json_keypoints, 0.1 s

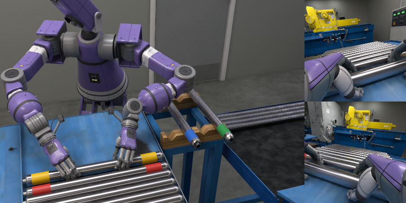R 667 78 951, -4 53 -85, 89 40 20, 45, tips 16 18 124, 21 80 125, 5 76 124, -12 74 121. L 604 217 951, 36 -35 -86, -89 -41 -20, 46, tips 16 -19 124, 21 -81 125, 5 -79 125, -12 -78 121. Base. Camera 1655 443 1843, -86 -8 -50, -10 99 2
{"right": {"points": [671.9, 14.9, 1053.0, 637.4, 64.9, 944.4, 696.0, 91.1, 957.7], "thumb": [16.2, 17.6, 124.2], "index": [20.8, 80.1, 125.2], "middle": [4.8, 76.1, 124.1], "ring": [-11.7, 74.2, 120.9]}, "left": {"points": [561.2, 259.4, 1054.4, 574.7, 203.5, 944.0, 633.4, 230.5, 957.3], "thumb": [16.4, -19.0, 124.1], "index": [20.7, -81.3, 125.5], "middle": [4.7, -78.7, 124.7], "ring": [-12.1, -78.1, 121.2]}, "base": [0.0, 0.0, 0.000]}

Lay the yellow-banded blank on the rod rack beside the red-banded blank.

{"right": {"points": [671.2, 15.2, 1051.3, 633.8, 63.1, 941.3, 699.8, 92.8, 956.7], "thumb": [14.6, 11.3, 124.5], "index": [21.3, 78.0, 125.4], "middle": [4.8, 83.1, 124.1], "ring": [-12.7, 83.2, 120.9]}, "left": {"points": [559.6, 258.3, 1052.6, 569.8, 201.6, 941.0, 635.7, 231.7, 956.3], "thumb": [13.3, -9.3, 124.6], "index": [20.7, -77.7, 125.1], "middle": [4.9, -78.5, 124.5], "ring": [-12.3, -77.4, 121.3]}, "base": [0.2, 0.1, 0.000]}
